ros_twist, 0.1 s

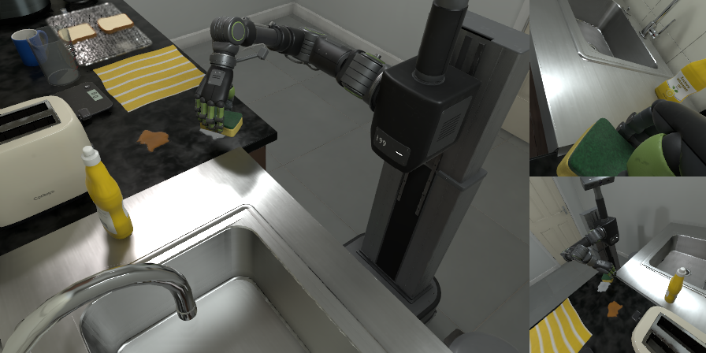R 395 -314 978, 1 1 -100, 82 58 1, 52, tips 16 14 113, 25 83 113, 6 82 114, -11 79 111, -28 78 98. Camera 804 446 1629, -41 -58 -71, -81 58 0

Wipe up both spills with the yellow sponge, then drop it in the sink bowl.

twist: {linear: {x: -0.093, y: -0.087, z: -0.109}, angular: {x: 0.02, y: -0.02, z: -0.68}}
gripper: {position: 0.037}
thumb: {thumb_x: 0.000, thumb_y: 0.010, thumb_z: 0.000}
index: {index_x: 0.000, index_y: 0.000, index_z: 0.000}
middle: {middle_x: 0.000, middle_y: 0.000, middle_z: 0.000}
ring: {ring_x: 0.000, ring_y: 0.000, ring_z: 0.000}
little: {little_x: 0.000, little_y: 0.000, little_z: 0.000}
